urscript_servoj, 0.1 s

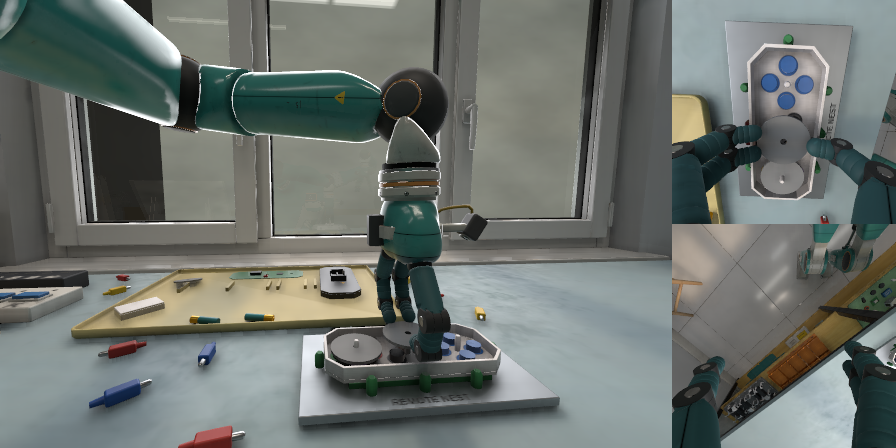R joints 136 102 -73 134 122 -99 -25, 347 -270 237, 0 0 -100, 0 100 0, 126, tips 0 -75 146, 12 74 147, -12 74 147. L joints 112 68 -81 125 -92 79 -59, 434 143 37, 2 -1 -100, -78 -63 -1, 43, tips 0 31 130, 12 -29 130, -12 -29 131. Torso joints 321. Base. Head 34 6. Camera 164 52 186, 82 56 -10, 56 -83 0
servoj([2.3798, 1.7822, -1.2695, 2.3357, 2.1287, -1.7261, -0.4389]) # right
rq_move(0) # right
set_thumb([0.000, -0.075, 0.146]) # right
set_index([0.012, 0.074, 0.147]) # right
set_middle([-0.012, 0.074, 0.147]) # right
servoj([1.9489, 1.1952, -1.4098, 2.1735, -1.6095, 1.3870, -1.0372]) # left
rq_move(169) # left
set_thumb([0.000, 0.031, 0.130]) # left
set_index([0.012, -0.029, 0.130]) # left
set_middle([-0.012, -0.029, 0.131]) # left
set_torso([0.321])
set_base([0.000, 0.000, 0.0000])
set_head([0.5984, 0.0994])

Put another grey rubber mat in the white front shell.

servoj([1.9415, 1.1917, -1.4140, 2.1734, -1.6222, 1.3826, -1.0348]) # left
rq_move(199) # left
set_thumb([0.000, 0.026, 0.128]) # left
set_index([0.012, -0.027, 0.130]) # left
set_middle([-0.012, -0.026, 0.129]) # left
set_base([0.000, 0.000, 0.0001])
